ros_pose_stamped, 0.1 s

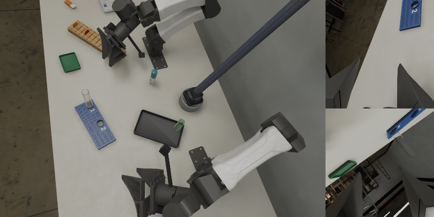R 301 -232 97, 82 37 -44, -15 87 46, 75. L 343 226 152, 71 -46 -54, -66 -14 -74, 75. Camera 395 290 807, -30 -33 -90, -92 35 18
right_pose: {position: {x: 0.3008, y: -0.2318, z: 0.0973}, orientation: {x: 0.048, y: 0.847, z: 0.247, w: 0.469}}
right_gripper: {position: 0.0750}
left_pose: {position: {x: 0.3430, y: 0.2260, z: 0.1524}, orientation: {x: -0.595, y: 0.645, z: -0.465, w: 0.118}}
left_gripper: {position: 0.0750}

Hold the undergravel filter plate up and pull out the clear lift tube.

right_pose: {position: {x: 0.3104, y: -0.2095, z: 0.0905}, orientation: {x: -0.015, y: 0.872, z: 0.222, w: 0.435}}
left_pose: {position: {x: 0.3572, y: 0.1982, z: 0.1695}, orientation: {x: -0.476, y: 0.712, z: -0.503, w: 0.115}}
